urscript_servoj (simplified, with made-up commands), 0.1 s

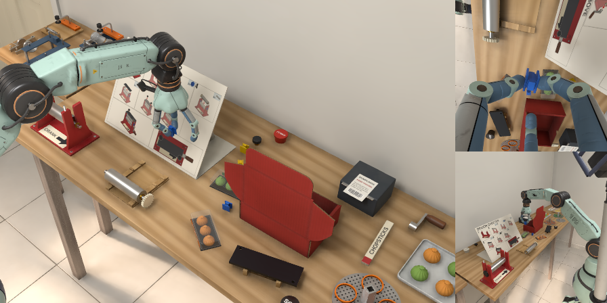R joints 12 40 52 2 80 3, 615 -125 1079, 1 0 -100, 97 -26 1, 47, tips 0 -17 146, 13 9 146, -53 31 147. Torso joints 282. Base. Camera -99 -1036 2076, 52 51 -69, 70 -71 0
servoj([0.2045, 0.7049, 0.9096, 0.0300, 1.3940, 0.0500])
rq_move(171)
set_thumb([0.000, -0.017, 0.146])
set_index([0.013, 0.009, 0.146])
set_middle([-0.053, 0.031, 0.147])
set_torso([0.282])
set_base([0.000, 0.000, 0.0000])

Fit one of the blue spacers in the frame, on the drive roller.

servoj([0.2047, 0.7115, 0.9000, 0.0301, 1.3983, 0.0499])
rq_move(198)
set_thumb([0.000, -0.008, 0.142])
set_index([0.004, -0.001, 0.141])
set_middle([-0.053, 0.031, 0.146])
set_base([0.002, -0.002, 0.0191])
